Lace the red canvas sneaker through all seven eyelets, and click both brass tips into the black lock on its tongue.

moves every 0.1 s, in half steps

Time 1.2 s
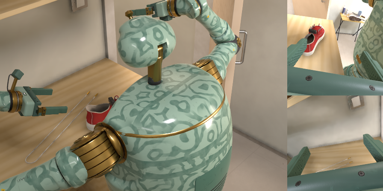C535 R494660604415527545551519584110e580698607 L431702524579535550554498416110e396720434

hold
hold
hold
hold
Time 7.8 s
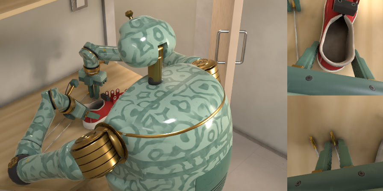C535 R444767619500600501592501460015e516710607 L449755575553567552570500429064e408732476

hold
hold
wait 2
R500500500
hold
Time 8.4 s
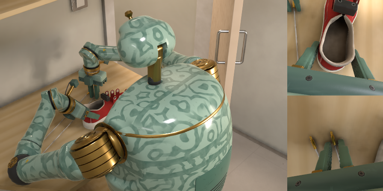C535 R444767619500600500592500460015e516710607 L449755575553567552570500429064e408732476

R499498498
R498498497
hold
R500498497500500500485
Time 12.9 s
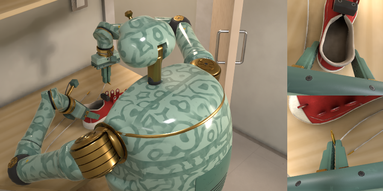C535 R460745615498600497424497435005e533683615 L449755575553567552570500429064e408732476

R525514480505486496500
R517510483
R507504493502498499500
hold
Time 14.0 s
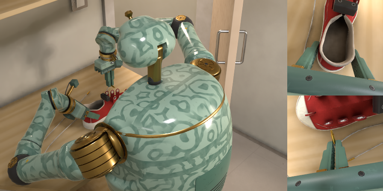C535 R463747612500600500429500430005e536683615 L449755575553567552570500429064e408732476

R502500499
R506510501
R510518503
R512514496
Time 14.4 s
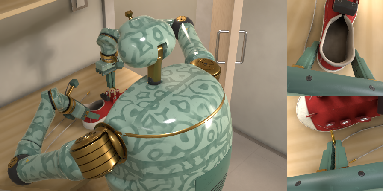C535 R464749612500600500429500430005e536684615 L449755575553567552570500429064e408732476

R513504491
R512500486
R512498486
R511502487
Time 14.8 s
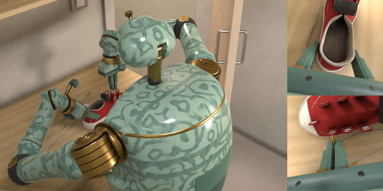C535 R466749610500600500429500430005e539684615 L449755575553567552570500429064e408732476

R510504490
R510502490
R510498490
R507496493
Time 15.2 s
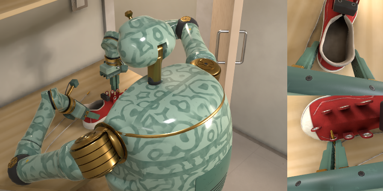C535 R469750608500600500429500430005e540684616 L449755575553567552570500429064e408732476

hold
hold
hold
R502500499500500500510
R502500499500500500508
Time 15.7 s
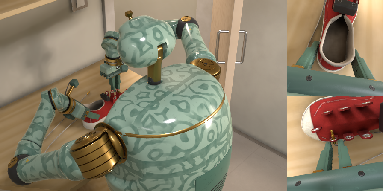C535 R469750608500600500429500430015e541684616 L449755575553567552570500429064e408732476

hold
hold
R500494500
R500482500
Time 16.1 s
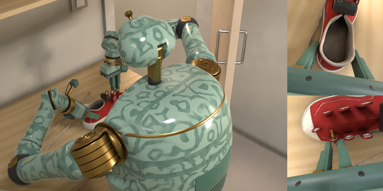C535 R469749608500600500429500430013e541684616 L449755575553567552570500429064e408732476

R502472496
R514476485
R524488475
R527502473
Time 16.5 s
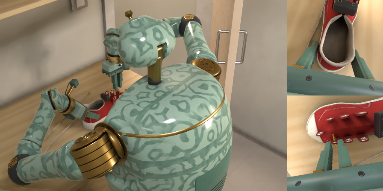C535 R472745604500600500429500430013e543682616 L449755575553567552570500429064e408732476

R522514479
R509522491
R500524500
hold
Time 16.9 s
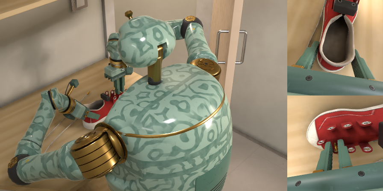C535 R474750603500600500429500430013e545684616 L449755575553567552570500429064e408732476

R500504500
hold
hold
R500498500500500500487
hold
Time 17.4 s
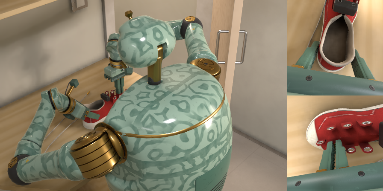C535 R473750603500600500429500430005e545684616 L449755575553567552570500429064e408732476

hold
hold
R504500495
R512498486
R520492480
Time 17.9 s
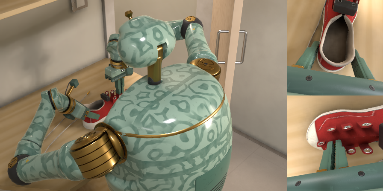C535 R474750602500600500429500430005e545684616 L449755575553567552570500429064e408732476

R519476482
R519466482
R531474465
R545492450
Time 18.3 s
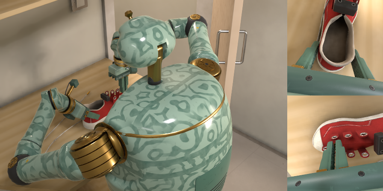C535 R479745597500600500429500430005e550682616 L449755575553567552570500429064e408732476

R550518439
R546538437
R540550436
R537556439
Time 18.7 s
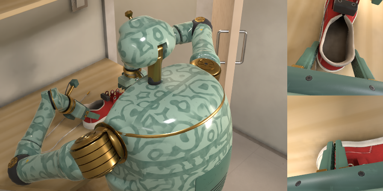C535 R489751584500600500429500430005e554686616 L449755575553567552570500429064e408732476

R535558445
R530556453500500500500
R524552465
R518544480
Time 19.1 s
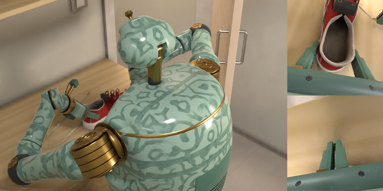C535 R495762575500600500429500430005e553693616 L449755575553567552570500429064e408732476

R510524490
R503506498500500500510
R500500500500500500508
hold
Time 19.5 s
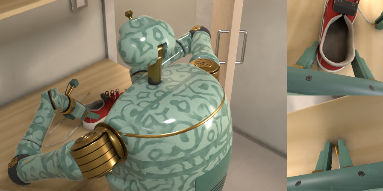C535 R496766574500600500429500430015e553694616 L449755575553567552570500429064e408732476

hold
R495498504
R481498518
R471498528
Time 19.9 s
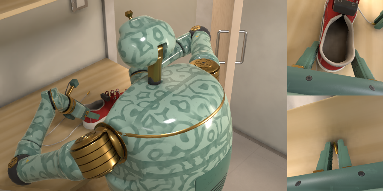C535 R494766575500600500429500430013e553694616 L449755575553567552570500429064e408732476

R478500524
R489502513
R498506504
R500506500
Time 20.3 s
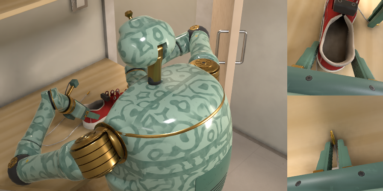C535 R491767579500600500429500430013e551694616 L449755575553567552570500429064e408732476

hold
R502506499
hold
R502506499500500500500
hold
R500504500
R501502502
hold
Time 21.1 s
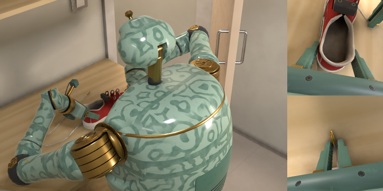C535 R491767579500600500429500430012e551694616 L449755575553567552570500429064e408732476

R501502502500500500488
hold
hold
hold
R503494498500502500500
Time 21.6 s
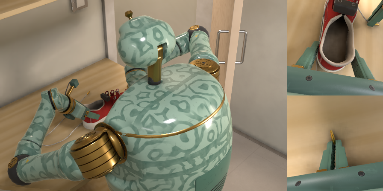C535 R491767579500600500429500430005e551694616 L449755575553567552570500429064e408732476

R507470493496506501500
R509440486490516500500
R510416480483528500500
R509402479477538499500e539466496
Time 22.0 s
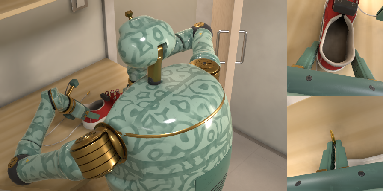C535 R493756576499600494421496438005e556690616 L449755575553567552570500429064e408732476

R508396480473542500500
R508396480473544500500
R508396480473544500500
R508394480473544500500
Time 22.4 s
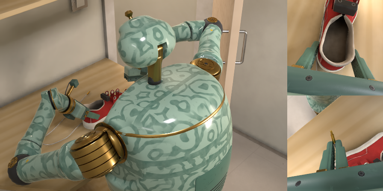C535 R494735572494597477407487467005e564685614 L449755575553567552570500429064e408732476

R509394481473544500500
R508392480473544500500
R506392481472544498500
R506392481470544500500
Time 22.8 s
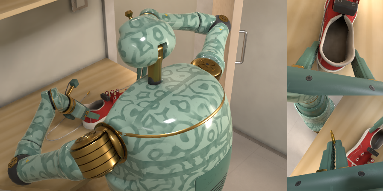C535 R496716569486592464401483496005e571681612 L449755575553567552570500429064e408732476

R507392483471544501500e525482487
R507392483473542500500e526478488
R505392484473542500500
R505392484473544500500
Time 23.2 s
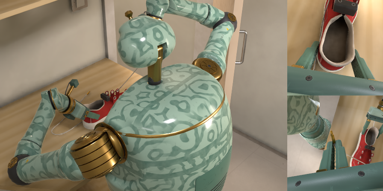C535 R497691565471583453407487534005e576677610 L449755575553567552570500429064e408732476

R505392484473544500500
R505392484471544501500
R504392485471544501500
R503416490476544498500
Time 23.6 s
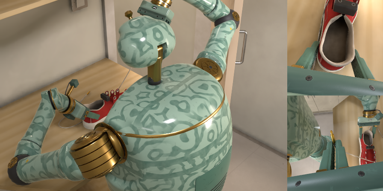C535 R498669563455574450423496563005e577673608 L449755575553567552570500429064e408732476

R494488502486546488500
R486556515494546477500
R482588523498546474500
R484590522500546473500
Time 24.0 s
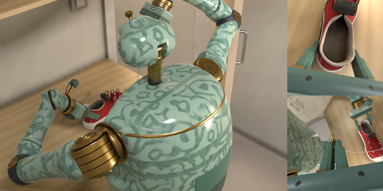C535 R495675565450577461448509585005e579674608 L449755575553567552570500429064e408732476

R485590521500548473500e504506499
R485592521502548472500e500502503
R488590521502546472500
R487590519502546472500
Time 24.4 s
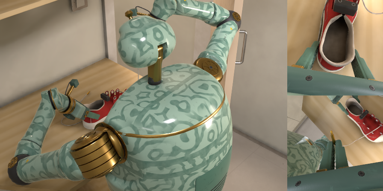C535 R492694569456587478482516597005e578675609 L449755575553567552570500429064e408732476

R487590519500548473500
R490592520500548473500
R491590519500546473500
R490590517502546472500
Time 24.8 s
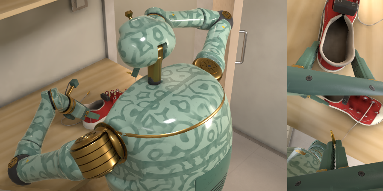C535 R490711573467594489514516598005e571677611 L449755575553567552570500429064e408732476

R490590517502546472500
R490590517502546472500e441506513
R492590516500548473500
R492588516500546473500
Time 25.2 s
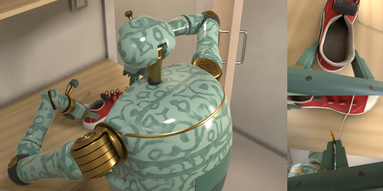C535 R488732577487599498552509585005e558679615 L449755575553567552570500429064e408732476

R488582518500540476500
R484568522502532482500
R479546525503518490500
R477526526
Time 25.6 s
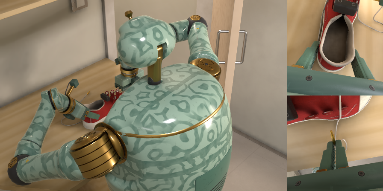C535 R485746581500600500570500571005e548684616 L449755575553567552570500429064e408732476

R486510515500502500500
R495502504
hold
hold
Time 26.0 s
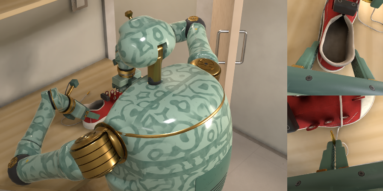C535 R483748583500600500571500570005e547684616 L449755575553567552570500429064e408732476

hold
hold
R493498507500498500500
R485496516
R481496518
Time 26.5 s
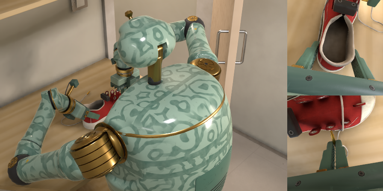C535 R481748586500600500571500571005e546684616 L449755575553567552570500429064e408732476

R483496517
R488500514
R490502510
R491502509
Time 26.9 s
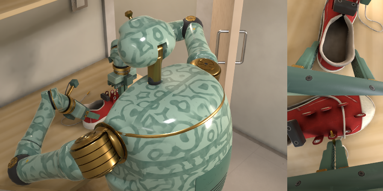C535 R478748588500600500571500571005e545684616 L449755575553567552570500429064e408732476

R491498509
hold
R498498501
hold
hold
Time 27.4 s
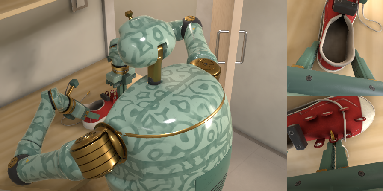C535 R477748589500600500571500571005e544684616 L449755575553567552570500429064e408732476

R500500500500500500510
R502500499500500500508
R502496499
R502484499
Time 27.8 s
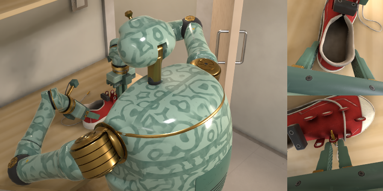C535 R477747589500600500571500571013e544684616 L449755575553567552570500429064e408732476

R500472500
R490476510
R479486522
R474500526
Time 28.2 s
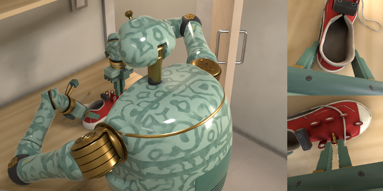C535 R474744592500600500571500571013e543682616 L449755575553567552570500429064e408732476

R478512521
R491522509
R502524499
R505516496
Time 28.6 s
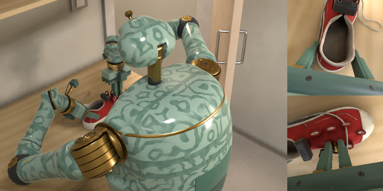C535 R472748594500600500571500571013e541684616 L449755575553567552570500429064e408732476

hold
hold
hold
R502498499500500500487
hold
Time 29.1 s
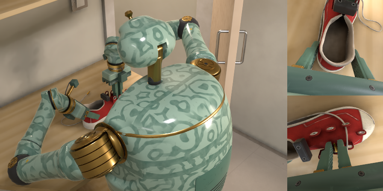C535 R472748594500600500571500571005e541684616 L449755575553567552570500429064e408732476

hold
hold
R494500505
R485498513
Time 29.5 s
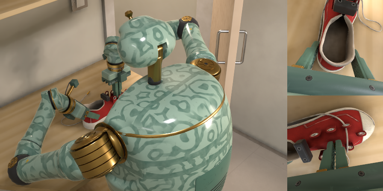C535 R472748594500600500571500571004e541684616 L449755575553567552570500429064e408732476

R481488518
R485470516
R475466523
R456480542
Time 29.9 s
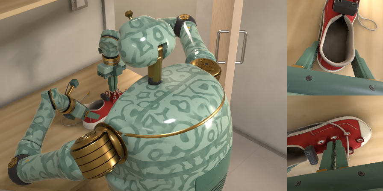C535 R468744599500600500571500571004e538682615 L449755575553567552570500429064e408732476

R438512555
R431546558
R430570550
R436578544
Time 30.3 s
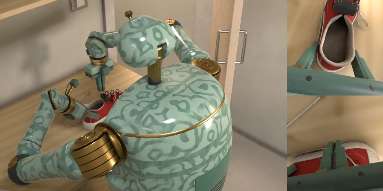C535 R452753611501600499571500571004e525686613 L449755575553567552570500429064e408732476

R448576538
R466568527
R481550518
R493524507
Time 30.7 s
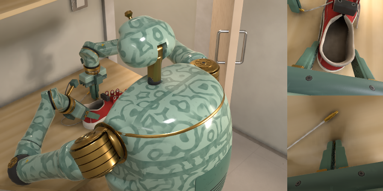C535 R446765616501600499571500571004e516694609 L449755575553567552570500429064e408732476

R498504501501500502510
R502498499501500502508
hold
hold
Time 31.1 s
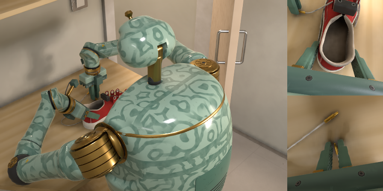C535 R445766616500600500571500571012e516694610 L449755575553567552570500429064e408732476

R509500491
R524500475
R529498469
R522498479
